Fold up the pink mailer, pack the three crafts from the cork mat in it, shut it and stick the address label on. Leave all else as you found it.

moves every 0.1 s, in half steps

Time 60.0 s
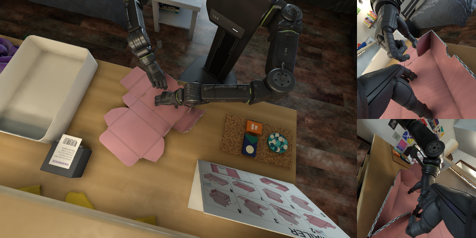C571 R492661342513597479552476418021t513516591i514562591m505536563r492534556l482532550e464629442 L500674326496600493593501464076t512505605i517417606m503416605r489415602l477417588e596621322

R418448498486496516500t500505499i501493498m500500498r500500498l501501499
R397464496482496521500t501512496i502487495m500500497l501500498 Lt501493501i500501500m500502501
R385484494480496525500t500501500i500501501m499500500r499500500l501500500 Lt501490502i500502501m500503501
R387510484481498523500i499506502m500500501r500500501l500500501e501508496
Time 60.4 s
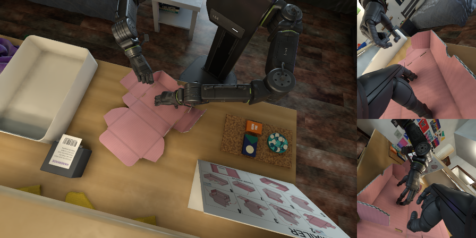C571 R476654341503595470557474422009t514523589i515554589m505536561r492534554l482533549e463628444 L500674326496600493593501464076t512505605i517418606m503416605r489415602l477417588e596621322

R390532475484498522500e507516481 Lt501491502
R397550467484500520500e512524468
R402560464487502519500e517530459
R415558465487502517500
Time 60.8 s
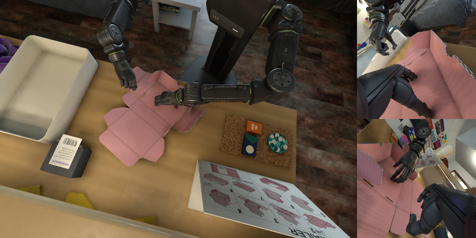C571 R458660337492592461561474425019t513517591i514561591m505537562r492534555l482533550e464631440 L500674326496600493593501464075t512504605i517417606m503416605r489415602l477417588e596621322

R432550471491502514500
R460532481
hold
hold
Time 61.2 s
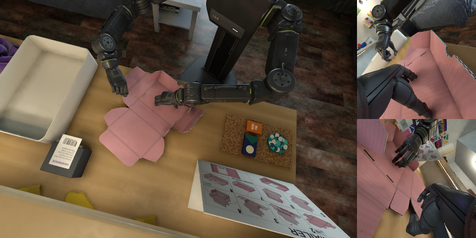C571 R449667333487590458562474426019t513517591i514561591m505537562r492534555l482533550e467635434 L500674326496600493593501464075t512504605i517417606m503416605r489415602l477417588e596621322

R500500500
hold
R501508498 Li501501500
R503526497500498500500 Lm501502501
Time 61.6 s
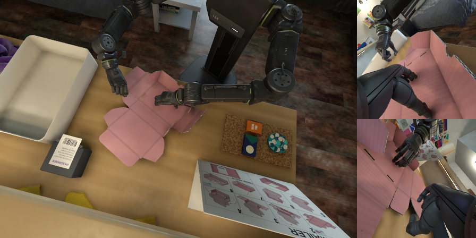C571 R449667333487590458562474426019t513517591i514561591m505537562r492534555l482533550e467635435 L500674326496600493593501464075t512504605i517417606m503416605r489415602l477417588e596621322

R505544493
R507554492 Lt501493501
R507552492500498500500 L502520501t501494501i500501501
R509536493 Lt501495501i500500501
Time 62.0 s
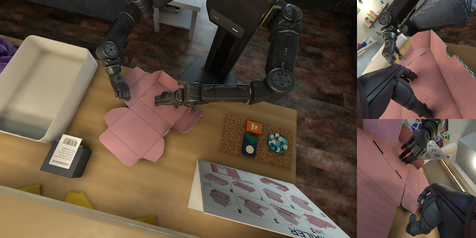C571 R450675332487590458563474426019t513517591i514561591m505537562r492534555l482533550e469639433 L500674326496600493593501464076t512505605i517417606m503415605r489415602l477417588e596621322

R510522491 Lt501496501i500499500m500501501
R512510490 Lt501497501
R512502491 Lt501495501i500499500m500501501
R510490495t501500500 Lt501493501i501500500m500502501
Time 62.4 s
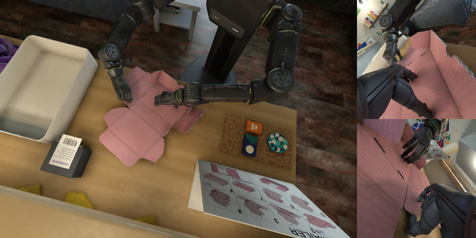C571 R451677330487590458563474426020t512517590i514561591m505537562r492534555l482533550e470640432 L500674326496600493593501464076t512505605i517417606m503416605r489415602l477417588e596621322

R508476496t502500500 Lt501491502i501502501
R510464495 Lt501491502i501501500
R513458494e493476502 Lt501493502
R518458492e494474500 Lt501493501
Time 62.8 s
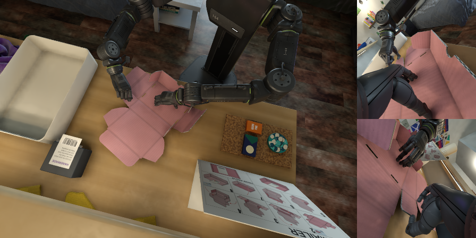C571 R452671330487590458563474426021t514516591i514561591m505537562r492534555l482533550e469638432 L500674326496600493593502464075t512505605i517419607m503417605r489415602l477417588e596621322

R524458487t501502499
R527462484 Lt501492502
R524468486 Lt501488502i500501500m501502501
R510476495t502502500 Lt501489502
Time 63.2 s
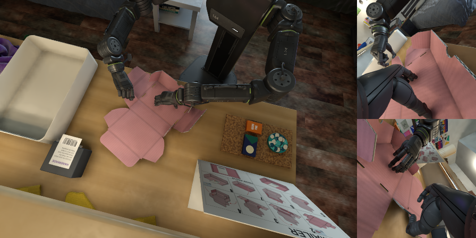C571 R456665328487590458563474427020t514517590i514561591m505537562r492534555l482533550e468634432 L500674326496600493593501464074t512505605i517419607m503416605r489415602l477417588e596621322

R491488507 Lt501490502
R466510522t501502500 Li501500500
R454536526 Lt501491501m500502501
R459564519t499500500 Lt501492501
